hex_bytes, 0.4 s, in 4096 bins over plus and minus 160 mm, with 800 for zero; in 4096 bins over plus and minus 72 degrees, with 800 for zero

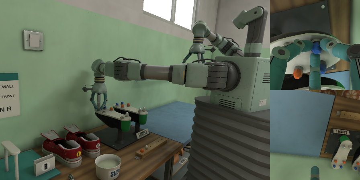R 372 39 1129, 0 100 0, -86 0 -51, 142, tips 0 -82 147, 71 41 147, -71 41 147. L -197 302 1053, 0 100 0, -93 0 36, 15, tips 0 18 147, 10 -7 148, -14 -8 147. Base. Camera 483, 1 17 99, 100 -6 0

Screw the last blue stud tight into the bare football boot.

80080080080080080000080080080080080080080080080080D8097F97FD7F8CF0FFF80077C7B57508797858AB86378A800800800
